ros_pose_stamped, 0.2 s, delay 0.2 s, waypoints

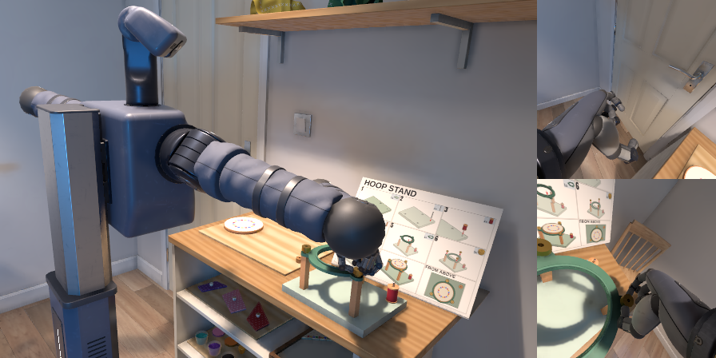R 402 -383 130, 1 0 -100, 52 -85 0, 9, tips 17 29 106, 18 63 108, 7 45 63, -10 42 56, -22 41 51. L 378 491 212, 68 -18 -71, -26 -97 0, 39, tips 15 -10 115, 15 -84 116, 6 -43 74, -10 -40 66, -21 -39 60. Base. Camera -348 -893 600, 64 72 -26, 76 -65 4
right_pose: {position: {x: 0.4018, y: -0.3833, z: 0.1297}, orientation: {x: -0.963, y: -0.271, z: -0.003, w: 0.001}}
right_gripper: {position: 0.0095}
right_thumb: {thumb_x: 0.0167, thumb_y: 0.0294, thumb_z: 0.1064}
right_index: {index_x: 0.0176, index_y: 0.0632, index_z: 0.1082}
right_middle: {middle_x: 0.0066, middle_y: 0.0447, middle_z: 0.0630}
right_ring: {ring_x: -0.0099, ring_y: 0.0420, ring_z: 0.0564}
right_little: {little_x: -0.0220, little_y: 0.0415, little_z: 0.0513}
left_pose: {position: {x: 0.3784, y: 0.4911, z: 0.2120}, orientation: {x: 0.916, y: -0.119, z: 0.380, w: 0.049}}
left_gripper: {position: 0.0389}
left_thumb: {thumb_x: 0.0149, thumb_y: -0.0097, thumb_z: 0.1151}
left_index: {index_x: 0.0145, index_y: -0.0841, index_z: 0.1158}
left_middle: {middle_x: 0.0062, middle_y: -0.0431, middle_z: 0.0742}
left_ring: {ring_x: -0.0098, ring_y: -0.0403, ring_z: 0.0660}
left_little: {little_x: -0.0211, little_y: -0.0388, little_z: 0.0596}
base: {forward: 0.0000, left: 0.0000, turn_left: 0.000}

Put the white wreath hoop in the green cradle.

right_pose: {position: {x: 0.4014, y: -0.3844, z: 0.1295}, orientation: {x: -0.961, y: -0.277, z: -0.001, w: 0.001}}
right_gripper: {position: 0.0000}
right_thumb: {thumb_x: 0.0178, thumb_y: 0.0334, thumb_z: 0.1045}
right_index: {index_x: 0.0186, index_y: 0.0571, index_z: 0.1062}
right_ring: {ring_x: -0.0100, ring_y: 0.0413, ring_z: 0.0565}
right_little: {little_x: -0.0213, little_y: 0.0407, little_z: 0.0520}
left_pose: {position: {x: 0.3784, y: 0.4912, z: 0.2120}, orientation: {x: 0.915, y: -0.121, z: 0.381, w: 0.050}}
left_gripper: {position: 0.0383}
left_thumb: {thumb_x: 0.0149, thumb_y: -0.0096, thumb_z: 0.1151}
left_index: {index_x: 0.0146, index_y: -0.0841, index_z: 0.1159}
left_middle: {middle_x: 0.0062, middle_y: -0.0431, middle_z: 0.0743}
left_ring: {ring_x: -0.0098, ring_y: -0.0408, ring_z: 0.0654}
left_little: {little_x: -0.0209, little_y: -0.0392, little_z: 0.0596}
